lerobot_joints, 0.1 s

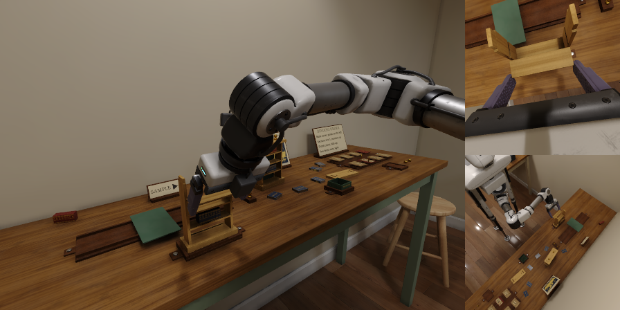R joints 27 105 -82 123 -108 92 97, 685 232 947, 58 -1 -81, -2 -100 0, 101. Torso joints 553. Base. Camera 324 429 1142, 82 -52 -25, -55 -84 -4
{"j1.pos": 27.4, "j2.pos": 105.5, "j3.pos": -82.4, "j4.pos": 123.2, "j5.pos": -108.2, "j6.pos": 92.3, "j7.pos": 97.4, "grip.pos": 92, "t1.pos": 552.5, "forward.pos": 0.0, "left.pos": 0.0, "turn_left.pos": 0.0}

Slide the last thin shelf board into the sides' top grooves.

{"j1.pos": 27.5, "j2.pos": 105.3, "j3.pos": -82.9, "j4.pos": 121.6, "j5.pos": -108.8, "j6.pos": 91.5, "j7.pos": 95.9, "grip.pos": 83, "t1.pos": 552.5, "forward.pos": 0.1, "left.pos": 0.2, "turn_left.pos": 0.0}
